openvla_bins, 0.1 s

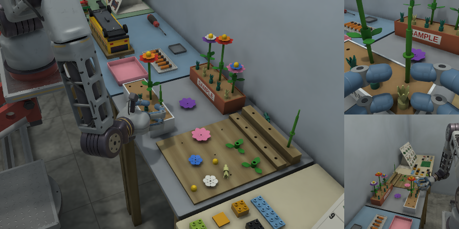R -58 -15 1027, 44 -32 84, 89 28 -36, 18, tips 18 -17 131, 18 17 130, -18 17 131, -18 -18 131. Base. Camera 734, 0 -77 -64

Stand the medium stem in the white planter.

126 125 119 128 128 128 35 128 128 128 128 128 128 128 128 128 128 128 128 128 128 128
